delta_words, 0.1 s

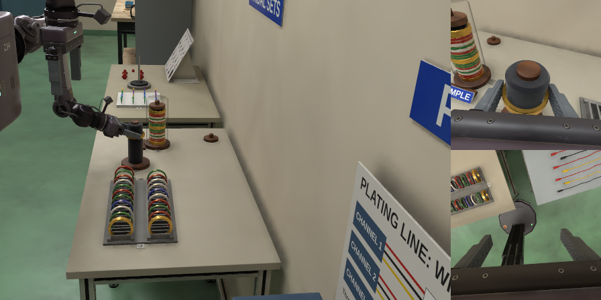R -324 310 1074, 0 100 0, -6 0 -100, 110. L -312 728 1863, 84 41 36, 39 0 -92, 70. Base. Camera 858, 2 39 92, 100 -5 0

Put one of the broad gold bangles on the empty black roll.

R right 0 tipaway 0 L left 1 down 45 away 1 tipaway 0 close 8 B500500500
